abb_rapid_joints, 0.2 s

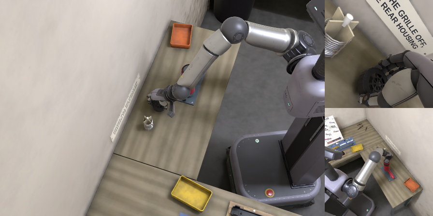R joints 122 4 19 87 -88 -39 111, 598 -119 29, 0 0 -100, 84 -55 0, 49, tips 13 8 105, 18 69 105, 4 72 105, -11 68 102. Torso joints 712. Camera 627 664 1480, -3 -47 -88, -99 11 -3
MoveAbsJ [122.2,4.0,19.4,86.9,-88.1,-38.7,110.5], vmax, fine, tool0;
g_MoveTo 49.1;
Set_thumb [13.0,8.4,104.7];
Set_index [18.1,68.6,105.2];
Set_middle [3.6,71.6,105.4];
Set_ring [-10.5,67.7,101.9];
Set_torso [711.9];

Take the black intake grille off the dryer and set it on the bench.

MoveAbsJ [121.1,3.6,19.1,86.3,-88.7,-38.2,111.4], vmax, fine, tool0;
g_MoveTo 34.5;
Set_thumb [14.1,43.1,95.6];
Set_index [17.0,48.7,101.6];
Set_middle [4.1,58.6,103.2];
Set_ring [-9.8,62.4,101.3];
